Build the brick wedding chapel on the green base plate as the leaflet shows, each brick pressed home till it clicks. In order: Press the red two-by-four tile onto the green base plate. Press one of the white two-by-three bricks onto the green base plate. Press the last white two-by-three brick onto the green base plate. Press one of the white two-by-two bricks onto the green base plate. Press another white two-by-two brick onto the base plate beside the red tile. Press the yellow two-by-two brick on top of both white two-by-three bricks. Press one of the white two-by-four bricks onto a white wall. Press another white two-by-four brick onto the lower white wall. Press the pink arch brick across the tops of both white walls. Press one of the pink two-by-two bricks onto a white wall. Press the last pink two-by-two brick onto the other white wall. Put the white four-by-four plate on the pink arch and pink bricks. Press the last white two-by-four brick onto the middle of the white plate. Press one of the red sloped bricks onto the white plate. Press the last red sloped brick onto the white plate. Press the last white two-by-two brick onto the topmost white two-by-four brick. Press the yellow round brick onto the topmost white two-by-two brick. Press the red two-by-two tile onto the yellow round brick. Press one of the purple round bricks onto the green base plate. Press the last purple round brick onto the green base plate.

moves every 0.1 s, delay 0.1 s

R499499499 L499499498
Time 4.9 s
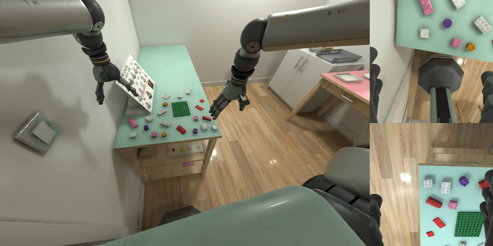C549 R548601355500600500403500477126t500425645i523574647m500574647r477574647e600507305 L424588367500600500598500522126t500576645i523426647m500426647r477426647e413508291 E486549

R499497499 L499498498
R499492498e498493502 L500493498e503496502
R500485498e498486502 L500486498e502488502
R500479498e498481502 L499479498e502483502
R500475498e497478501 L499475498e504480502
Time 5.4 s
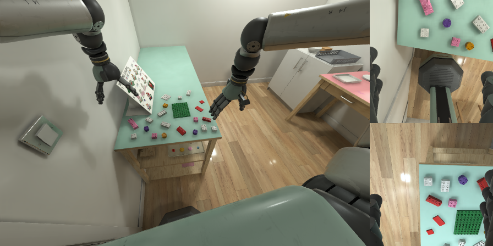C549 R548601355500600500403500477126t500425645i523574647m500574647r477574647e600508304 L424588367500600500598500522126t500576645i523426647m500426647r477426647e413509291 E486549

R499474499e497477501 L500474498e505479502
R499475499e497478502 L500476498e504481502
R499477499e497479502 L499478499e503482503
R499479499e497480503 L499480499e503482503
R499479499e497479503 L499479498e502481502
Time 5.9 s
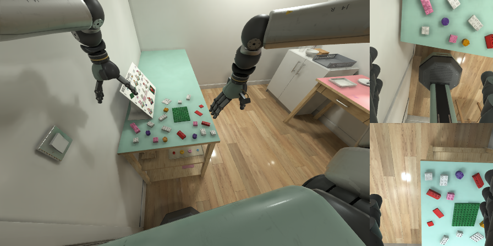C549 R548599355500600500403500477126t500425645i523574647m500574647r477574647e600508304 L424586367500600500598500522126t500576645i523426647m500426647r477426647e414509291 E486549

R499478498e497479502 L499478498e502481502
R499478498e498479502 L499478498e502481502
R500478498e498479502 L499478498e502481503
R500477498e497478502 L499478498e503481503
R499477499e497478502 L500478498e503481502
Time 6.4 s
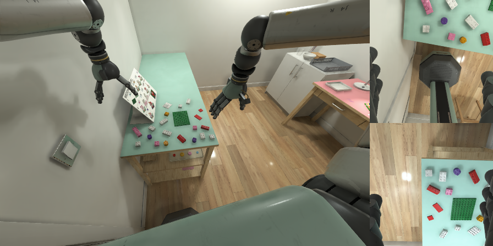C549 R548600355500600500403500477126t500425645i523574647m500574647r477574647e600508304 L424586367500600500598500522126t500576645i523426647m500426647r477426647e414509291 E486549

R499480499e497480503 L500480498e502482502
R499485498e498482504 L499484498e500484503
R499491498e498489504 L499491498e500491503
hold
hold
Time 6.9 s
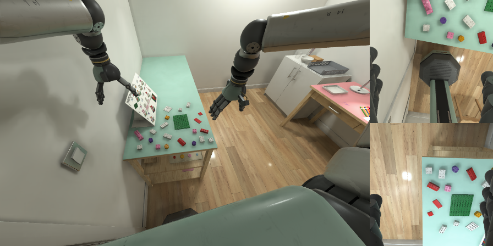C549 R548602355500600500403500477126t500425645i523574647m500574647r477574647e600508305 L424588367500600500598500522126t500576645i523426647m500426647r477426647e413508292 E486549

R500498499
hold
hold
B501500498
B505498491
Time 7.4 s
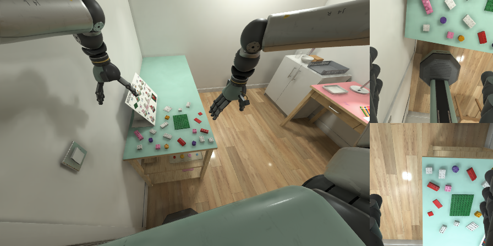C549 R548601355500600500403500477126t500425645i523574647m500574647r477574647e600508304 L424588367500600500598500522126t500576645i523426647m500426647r477426647e413508291 E486549

B511496481
B516494471
B522492461
B527490453
B532489444
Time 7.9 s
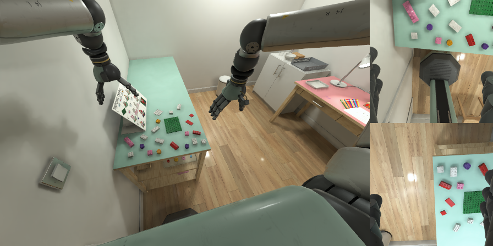C549 R548601356500600500403500477126t500425645i523574647m500574647r477574647e598508306 L424588368500600500598500522126t500576645i523426647m500426647r477426647e412509289 E486549

B535487436
B538485430
B540483426
B542483423
L502499498 B543483421
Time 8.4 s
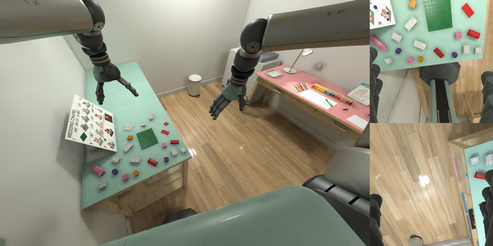C549 R549601355500600500403500477126t500425645i523574647m500574647r477574647e598508305 L424588367500600499598500522126t500576645i523426647m500426647r477426647e411508287 E486549

B544482421
B543482423
B541484425
B539485428
B536486433
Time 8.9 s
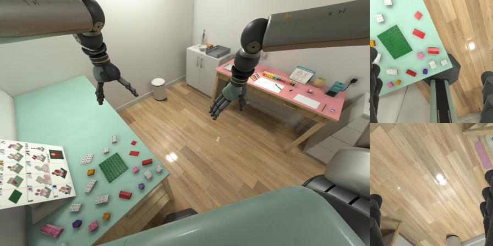C549 R548601355500600500403500477126t500425645i523574647m500574647r477574647e598507304 L424588367500600499598500522126t500576645i523426647m500426647r477426647e411508286 E486549

B534487439
B529489447
B525491455
B519493466
B513495476
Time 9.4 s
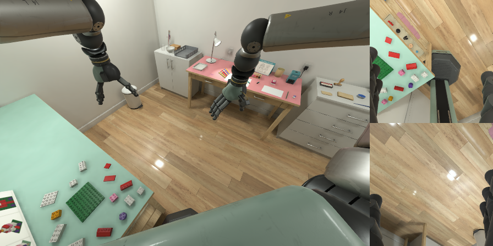C549 R548601355500600500403500477126t500425645i523574647m500574647r477574647e599507303 L424588367500600499598500522126t500576645i523426647m500426647r477426647e411508288 E486549

B507497486
hold
hold
hold
hold
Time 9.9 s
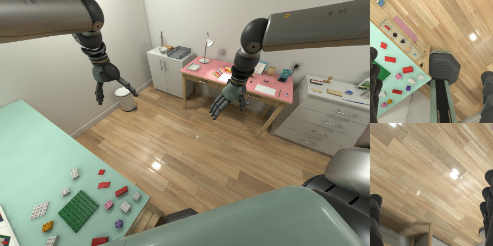C549 R548601355500600501403500477126t500425645i523574647m500574647r477574647e600507304 L424588367500600500598500522126t500576645i523426647m500426647r477426647e412508291 E486549

hold
hold
hold
hold
hold
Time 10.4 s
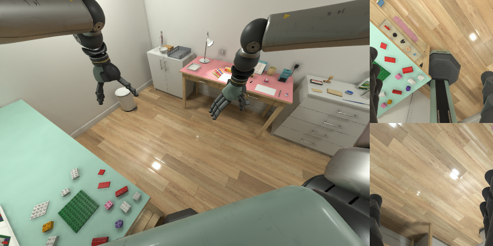C549 R548601355500600500403500477126t500425645i523574647m500574647r477574647e600508304 L424588367500600499598500522126t500576645i523426647m500426647r477426647e413508291 E486549

hold
E505500
E526500
E558500
E588500
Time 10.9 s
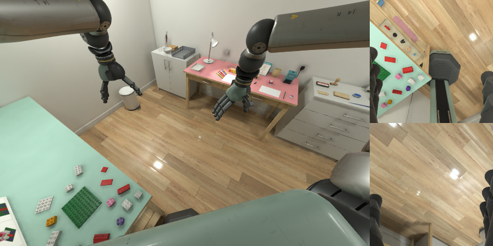C549 R555601352500600500401500483126t500425645i523574647m500574647r477574647e604508298 L432588371500600499599500516126t500576645i523426647m500426647r477426647e417508296 E489549

E605500
E602500
E580500
hold
hold
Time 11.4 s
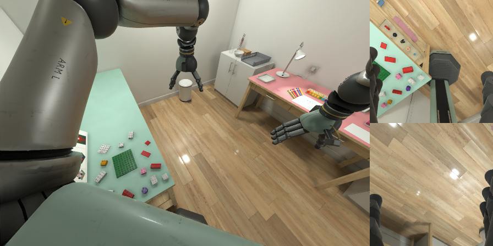C549 R606601309500600500405500532126t500425645i523574647m500574647r477574647e623508239 L506588385500600500594500467126t500576645i523426647m500426647r477426647e457508326 E517549

hold
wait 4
Li500499500r500499500
Li500493497r500493497
Li500486493r500486493
Li500482490r500482490
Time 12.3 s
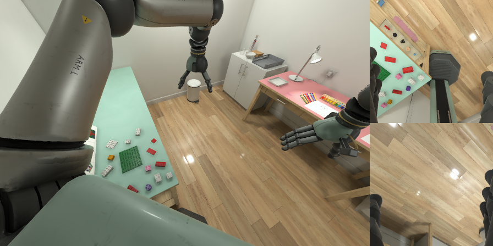C549 R609601305500600500407500536126t500425645i523574647m500574647r477574647e623508234 L513588384500600500593500463126t500576645i523424646m500426647r477424646e461508328 E520549

Li500480487r500480487
Li500485489r500485489
Li500490492r500490492
hold
hold
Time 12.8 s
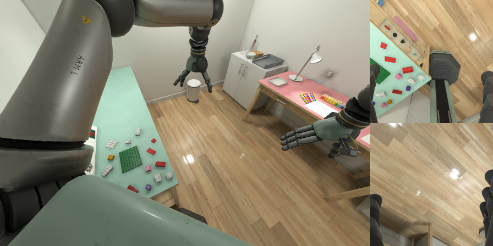C549 R609601305500600500407500536126t500425645i523574647m500574647r477574647e623508234 L513588384500600500593500463126t500576645i523400631m500426647r477400631e461508328 E520549

L497505498501495499500t500497500m500503500
L496511497502489499500t500494500m500506500
L494516496503485498500t500491500m500509500
L494518496503483498500t500490500m500510500
L494519496503482497500t500490500m500511500
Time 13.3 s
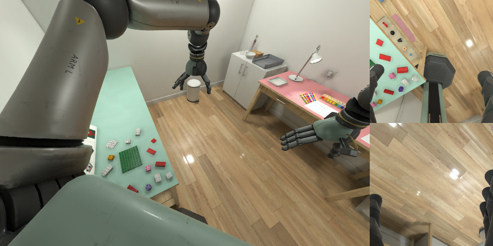C549 R609601305500600500407500536126t500425645i523574647m500574647r477574647e623508234 L512592383501600502597500476120t500570645i523398629m500432647r477398629e455510330 E520549

L495519495503482497500t500492500m500511500
L495518495503482497500t500493500m500511500
L496518495503482496500t500494500m500511500
L495518495503482496500t500494499m500511498
L495518495502482496500t500493499m500511494
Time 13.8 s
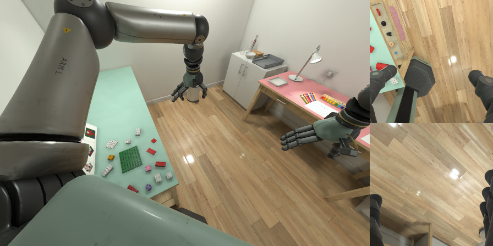C549 R609601305500600500407500536126t500425645i523574647m500574647r477574647e623508234 L510603382505599509599494511091t500558646i523398629m500449647r477398629e444516334 E520549

L495518495502482496500t500492499m500511489
L495518496502482496500t500491500m500511487
L495518496502482495500t500491497m500510490
L495518495502482495500t500491493m500510494
L495517495502482495500t500491490m500503497
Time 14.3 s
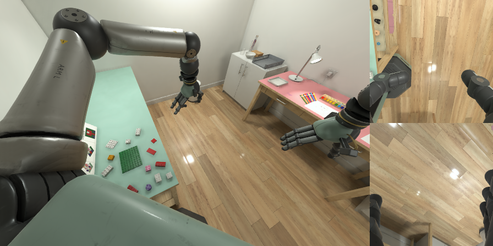C549 R609601305500600500407500536126t500425645i523574647m500574647r477574647e623508234 L508613380509599515589486544062t500547645i523398629m500468633r477398629e436524337 E520549

L496517495502482495500t500491488m500502499
L496517495502482495500t500490489m500502500
L495517495502483495500t500490493
L495517495502483494500t500495500m500502500e492512502
L495517495502482493500i500503503m500510496r500503503e492510501
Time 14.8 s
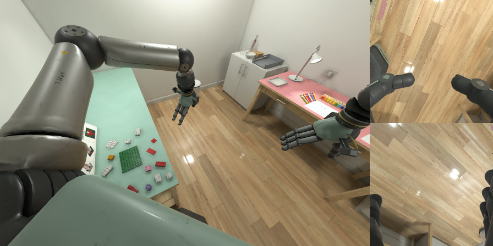C549 R609601305500600500407500536126t500425645i523574647m500574647r477574647e623508234 L506623378511597522567476570041t500532629i523398629m500473631r477398629e430531339 E520549

L495517495501482493500t500504500i500499500m500501500r500499500e493514502
L495517495501483494500t500500499
L495517495501483493500t500497498m500497502
L496517495501483493500m500498501
L496516494501483493500
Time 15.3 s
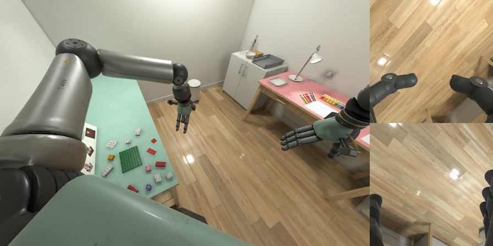C549 R609601305500600500407500536126t500425645i523574647m500574647r477574647e623508234 L504633376515595528537468587037t500530629i523399630m500476630r477398630e425538340 E520549

L495516495501483493500
L495517495501483492500i500498498
L495516495501483492500
L495516494501483492500
L496516494501484491500
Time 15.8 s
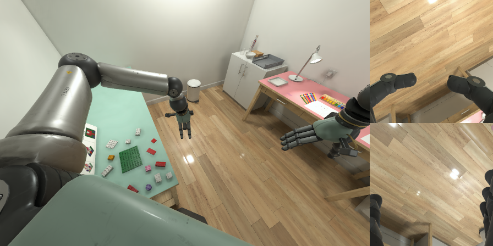C549 R609601305500600500407500536126t500425645i523574647m500574647r477574647e623508234 L502642374518592535502465594035t500528629i523399631m500475631r477399631e421546340 E520549

L496516494500484491500e494514500
L496515495500483491500e496511499
L495515495500483491500
L495516494500484491500
L495516494500484490500
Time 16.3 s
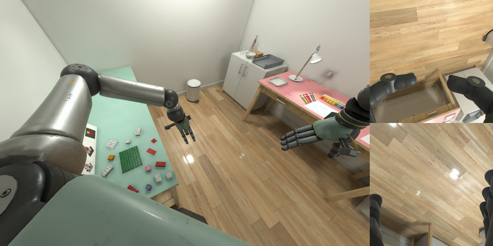C549 R609601305500600500407500536126t500425645i523574647m500574647r477574647e623508234 L500651372521589541466468588035t500528629i523399631m500475631r477399631e417554339 E520549

L495515494500484490500
L495515494500485490500
L496515494500485490500
L496515494500484490500
L496515494500485490500
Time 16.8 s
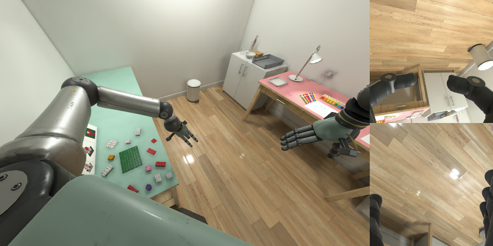C549 R609601305500600500407500536126t500425645i523574647m500574647r477574647e624508234 L498660369524585547436478574035t500528629i523399631m500475631r477399631e412563337 E520549

L495515494500485489500
L495514494500485489500e493513495
L495514494499485488500
L496514494499486488500
L496515493499486488500
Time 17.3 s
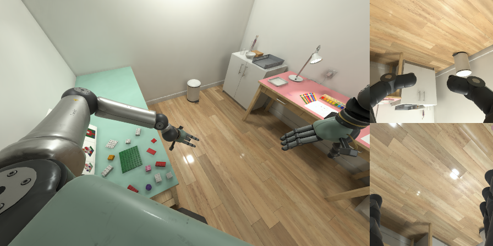C549 R609601305500600500407500536126t500425645i523574647m500574647r477574647e623508234 L496668367526581553414494551035t500528629i523399631m500475631r477399631e408571334 E520549

L496514494500486489500
L496512494500488490500
L496509495499491492500
L498504497500495496500
L499501499
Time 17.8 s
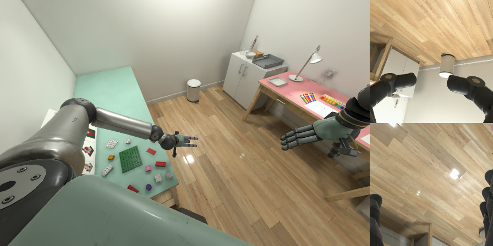C549 R609601305500600500407500536126t500425645i523574647m500574647r477574647e624508234 L494675364528577557405512530035t500528629i523399631m500475631r477399631e404578330 E520549

L500500499
hold
hold
hold
L500498498
hold
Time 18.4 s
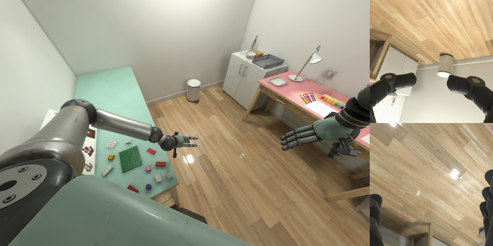C549 R609601305500600500407500536126t500425645i523574647m500574647r477574647e624508234 L494676364528577558405513528035t500528629i523399631m500475631r477399631e404578330 E520549

hold
hold
Le498504498
Le492513491
L499500498e488521485
Le488523482
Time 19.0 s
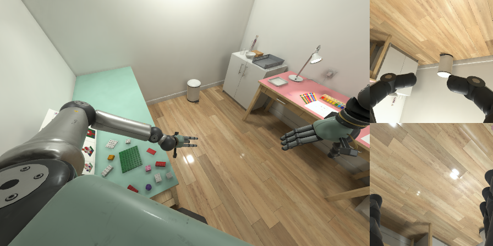C549 R609601305500600500407500536126t500425645i523574647m500574647r477574647e623507234 L494675364528577558405513528035t500528629i523399631m500475631r477399631e402581328 E520549

Le490523482
Le491522482
L500500499e493522482
Le494522481
Le495523480
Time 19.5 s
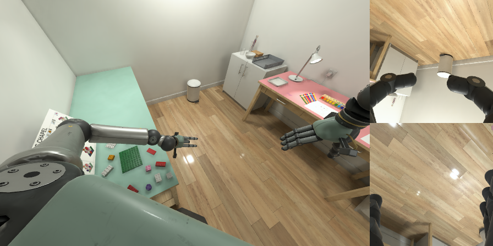C549 R609601305500600500407500536126t500425645i523574647m500574647r477574647e624508234 L494676364528577558405513528035t500528629i523399631m500475631r477399631e397593319 E520549

Le496523480
Le498523479
L500499499500501500500e500523478
Le502523477
Le503524475
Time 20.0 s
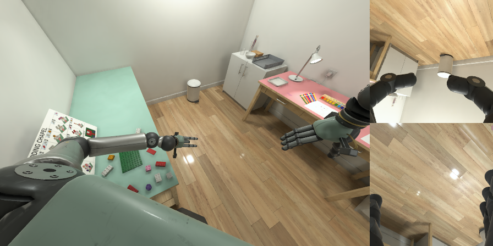C549 R609601305500600500407500536126t500425645i523574647m500574647r477574647e624508234 L494675364528577558405513529035t500528629i523399631m500475631r477399631e394605307 E520549

L501499499e506525474
Le508525473
Le510524472
L500500498e512524471
Le515524470
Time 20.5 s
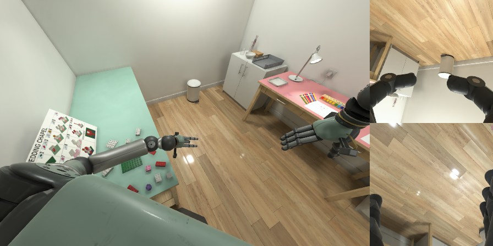C549 R609601305500600500407500536126t500425645i523574647m500574647r477574647e624508234 L494675364528577557405513529035t500528629i523399631m500475631r477399631e397619292 E520549

Le518523470
Le521522469
L500499499e524521470
Le527519470
Le529517471
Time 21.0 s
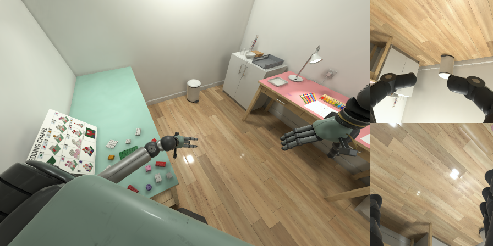C549 R609601305500600500407500536126t500425645i523574647m500574647r477574647e624508234 L494676364528577557405513529035t500528629i523399631m500475631r477399631e407631275 E520549

L500499499e530514473
L500499499500500500500e521509483
hold
hold
hold
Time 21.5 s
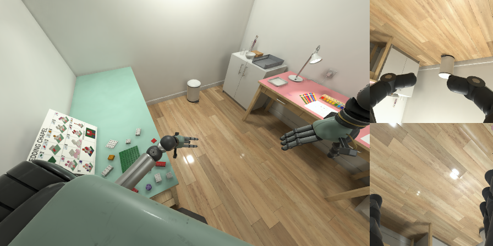C549 R609601305500600500407500536126t500425645i523574647m500574647r477574647e623508235 L494675364528577557405513529035t500528629i523399631m500475631r477399631e418637263 E520549

hold
L493501498497496499500
L487503497494491498500
L482503496491488497500
L478504496490486497500
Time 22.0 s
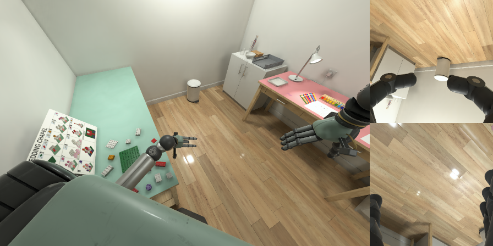C549 R609601305500600500407500536126t500425645i523574647m500574647r477574647e623508234 L491676364526579556404516522035t500528629i523399631m500475631r477399631e419638261 E520549

L476505496489485497500
L476505497489484497500
L477505496489484497500
L477504496490484498500
L477504497490484498500
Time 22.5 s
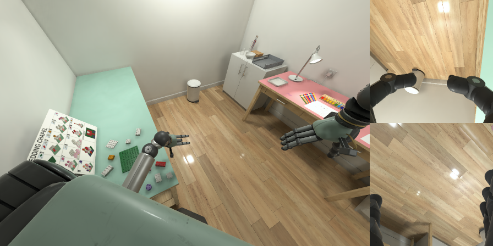C549 R609601305500600500407500536126t500425645i523574647m500574647r477574647e623508234 L478679362516588544403523491035t500528629i523399631m500475631r477399631e434641255 E520549

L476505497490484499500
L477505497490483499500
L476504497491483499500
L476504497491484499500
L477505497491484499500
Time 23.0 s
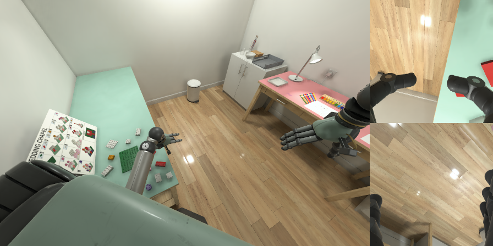C549 R609601305500600500407500536126t500425645i523574647m500574647r477574647e623508234 L466683360507595531412521457035t500528629i523399631m500475631r477399631e443641256 E520549

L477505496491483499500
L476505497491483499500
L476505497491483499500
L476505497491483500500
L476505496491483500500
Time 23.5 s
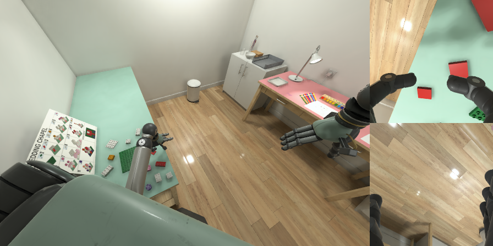C549 R609601305500600500407500536126t500425645i523574647m500574647r477574647e623508234 L453686359502599515431513429035t500528629i523399631m500475631r477399631e445641261 E520549

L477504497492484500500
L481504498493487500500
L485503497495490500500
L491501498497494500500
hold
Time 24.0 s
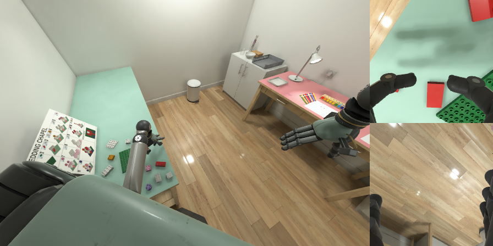C549 R609601305500600500407500536126t500425645i523574647m500574647r477574647e623508234 L442689357500600501452501412035t500528629i523399631m500475631r477399631e444640266 E520549

hold
hold
L499496500500505500500t500503500m500496500
L498493500500511500500t500506501m500493501
L497490500500515500500t500510505m500490505
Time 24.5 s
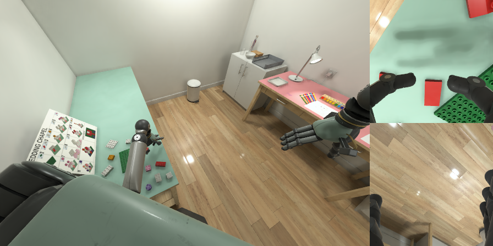C549 R609601305500600500407500536126t500425645i523574647m500574647r477574647e623508234 L441688357500600500449500414038t500529629i523399631m500473631r477399631e444640267 E520549

L496488501500517500500t500510508m500490508
L495488501500518500500m500493506
L495488501500518500500
L495488501500518500500
L494489502500518500500
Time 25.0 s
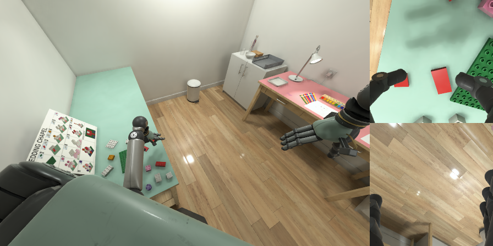C549 R609601305500600500407500536126t500425645i523574647m500574647r477574647e623508234 L439682358500600500424500435060t500539637i523399631m500462638r477399631e446640269 E520549

L493490502500518500500
L491491502500518500500
L490495503500518500500
L489498504500518500500
L489502503500518500500
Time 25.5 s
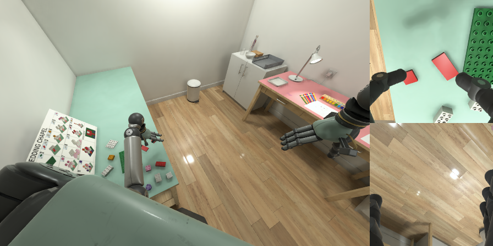C549 R609601305500600500407500536126t500425645i523574647m500574647r477574647e623508234 L435678360500600501406500465060t500539637i523399631m500462638r477399631e449639273 E520549

L489505503500518500500
L490507503500518500500
L491508503500518500500
L492508502500518500500
L492509502500518500500
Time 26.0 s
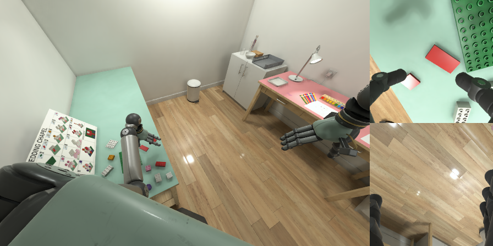C549 R609601305500600500407500536126t500425645i523574647m500574647r477574647e623508234 L430681362500600500400500499060t500539637i523399631m500462638r477399631e448638276 E520549

L493509502500519500500
L493509502500518500500
L492508502500518500500
L492508502501517500500
L493507501500515500500
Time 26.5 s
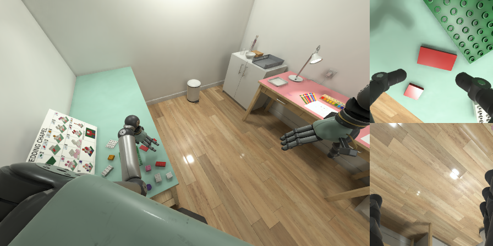C549 R609601305500600500407500536126t500425645i523574647m500574647r477574647e624508234 L426687364500600500406500533060t500539637i523399631m500462638r477399631e446638279 E520549

L494505501500512500500
hold
hold
L499499499500500500500
hold
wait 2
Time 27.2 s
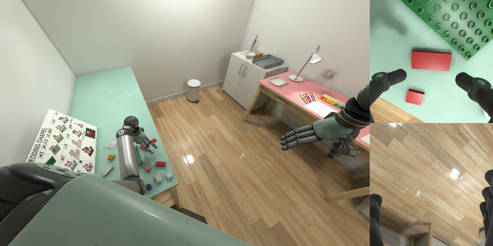C549 R609601305500600500407500536126t500425645i523574647m500574647r477574647e624508234 L424689364500600500411500546060t500539637i523399631m500462638r477399631e445637280 E520549

L500502499500500499500
L500513499
L499522499
L498517499
hold
hold
